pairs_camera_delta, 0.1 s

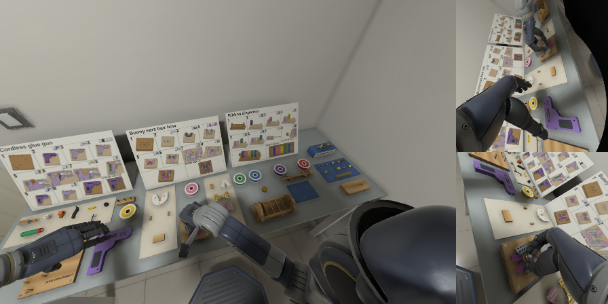R -138 288 602, 1 69 73, -83 -39 39, 16, tips 14 32 125, 24 62 126, 6 62 125, -10 40 66, -21 39 59. L -414 281 435, -24 50 83, -75 45 -48, 96, tips 15 12 123, 21 -106 124, 4 -106 125, -13 -107 122, -28 -104 102. Base. Camera 688, 0 -69 -73

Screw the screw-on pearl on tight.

R: position x=+0 y=-1 z=+1 rotation rx=-0.1 ry=-17.3 rz=-17.5 grip=-1 thumb thumb_x=+0 thumb_y=+0 thumb_z=+0 index index_x=+0 index_y=+0 index_z=+0 ring ring_x=+0 ring_y=+0 ring_z=-1 little little_x=+0 little_y=+0 little_z=-1 | L: position x=+0 y=+0 z=+0 thumb thumb_x=+0 thumb_y=+0 thumb_z=+0 | base forward=+0 left=+0 turn_left=+0.0
